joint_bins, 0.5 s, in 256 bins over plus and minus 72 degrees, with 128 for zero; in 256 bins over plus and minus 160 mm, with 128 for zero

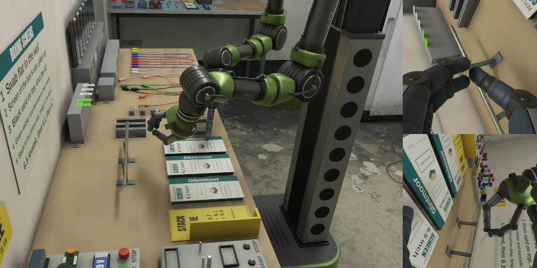R joints -42 -8 102 20 -64 -35, 387 189 920, 29 93 -24, 8 23 97, 126, tips 0 -75 146, 12 75 146, -12 74 147. L joints 24 4 101 16 -97 -75, 549 268 931, 52 -66 -54, -28 47 -84, 0, tips 0 8 145, 12 -8 146, -12 -7 146. Torso joints 692. Base. Camera 590 1213 1463, -15 -85 -50, -99 15 5

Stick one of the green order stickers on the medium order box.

118 155 91 135 148 124 255 128 128 128 128 128 128 128 128 128 143 136 114 115 123 77 0 128 128 128 128 128 128 128 128 128 128 128 128 128
